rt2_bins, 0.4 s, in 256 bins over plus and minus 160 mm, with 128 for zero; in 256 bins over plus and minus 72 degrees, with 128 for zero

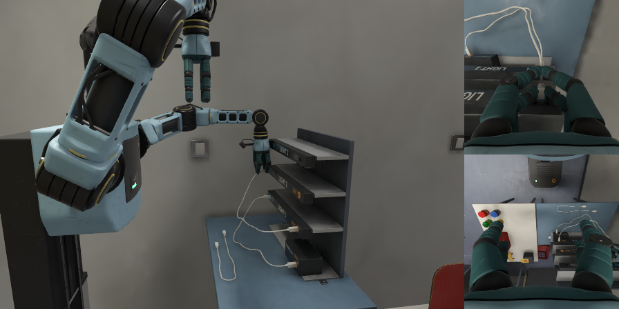R 282 -46 575, 0 0 -100, 0 100 0, 112, tips 19 -66 131, 19 66 131, -19 66 131, -19 -66 131. L 558 414 280, 5 0 -100, -2 100 0, 0, tips 19 5 131, 19 -5 132, -19 -12 130, -19 11 130. Base. Camera 264 -735 564, 14 97 -18, 99 -14 0

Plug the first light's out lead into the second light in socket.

0 128 128 128 128 128 128 0 128 128 128 128 128 128 128 128 128 128 128 128 128 128 128 128 128 128 196 128 151 135 128 97 139 128 103 138 128 154 138 128 128 128
